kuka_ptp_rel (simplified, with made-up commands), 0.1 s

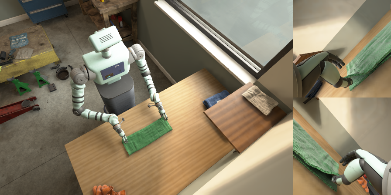R joints 19 31 -45 101 -19 -61 94, 516 -151 46, 58 0 -82, 82 -1 58, 43, tips 13 11 105, 18 67 105, 3 67 105. L joints 3 15 -12 102 -8 -34 42, 516 231 44, 58 0 -82, -82 0 -58, 43, tips 12 -11 104, 18 -66 106, 3 -67 105. Torso joints 300. Base. Camera 855 -188 1342, -40 27 -88, 51 86 3

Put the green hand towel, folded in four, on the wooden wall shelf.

R: PTP_REL {A1 0.18, A2 0.84, A3 0.70, A4 2.29, A5 4.90, A6 -2.21, A7 -2.32}
R: GRIP(42.7)
L: PTP_REL {A1 0.40, A2 1.38, A3 -0.57, A4 1.96, A5 3.67, A6 -3.93, A7 0.05}
L: GRIP(42.1)
